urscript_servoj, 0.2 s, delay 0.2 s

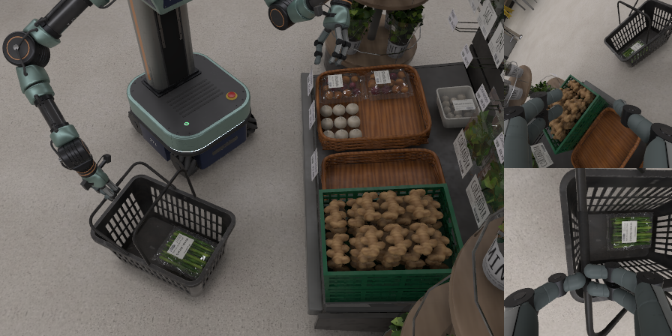R joints -30 62 84 76 -54 -34, 293 -541 332, 8 14 -99, 92 36 13, 0, tips 0 -12 129, 12 4 129, -12 6 129. L joints 40 2 101 44 -108 6, 606 100 731, 35 -63 -69, -83 14 -55, 66, tips 0 42 145, 12 -40 146, -12 -41 146. Torso joints 343. Camera 1208 -743 1556, -44 41 -80, 67 74 0
servoj([-0.5273, 1.0772, 1.4709, 1.3210, -0.9395, -0.5916]) # right
rq_move(255) # right
set_thumb([0.000, -0.012, 0.129]) # right
set_index([0.012, 0.004, 0.129]) # right
set_middle([-0.012, 0.006, 0.129]) # right
servoj([0.7042, 0.0368, 1.7552, 0.7658, -1.8834, 0.1011]) # left
rq_move(123) # left
set_thumb([0.000, 0.042, 0.145]) # left
set_index([0.012, -0.040, 0.146]) # left
set_middle([-0.012, -0.041, 0.146]) # left
set_torso([0.343])

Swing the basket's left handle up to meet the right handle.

servoj([-0.5125, 1.1379, 1.4866, 1.4913, -0.9152, -0.6590]) # right
rq_move(252) # right
set_thumb([0.000, -0.013, 0.129]) # right
set_index([0.012, 0.005, 0.128]) # right
set_middle([-0.012, 0.008, 0.129]) # right
servoj([0.7049, 0.0360, 1.7542, 0.7649, -1.8838, 0.1008]) # left
rq_move(121) # left
set_index([0.012, -0.041, 0.146]) # left
